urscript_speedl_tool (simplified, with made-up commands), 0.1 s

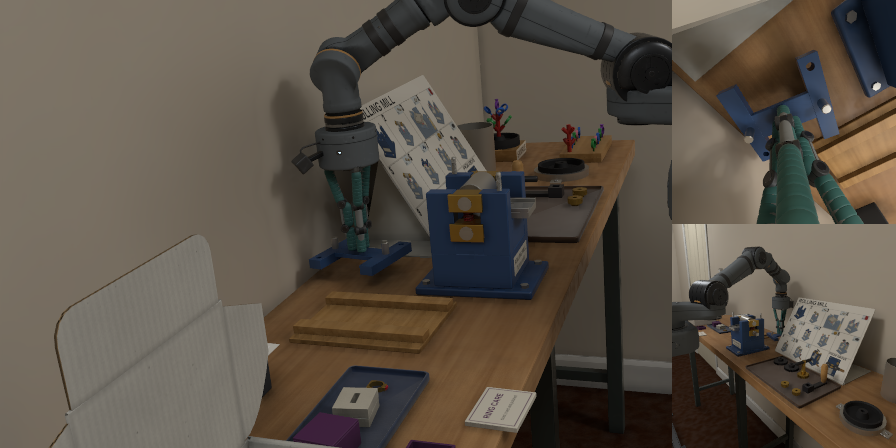R -13 450 1409, 1 100 0, 96 -1 -27, 9. Base. Camera 511, -3 28 96, 99 12 0

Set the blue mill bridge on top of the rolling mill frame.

speedl(in_tool([0.000, 0.001, -0.243, 0.00, 0.00, 0.00]), a=5)
rq_move(255)
set_base([0.000, 0.000, 0.00])
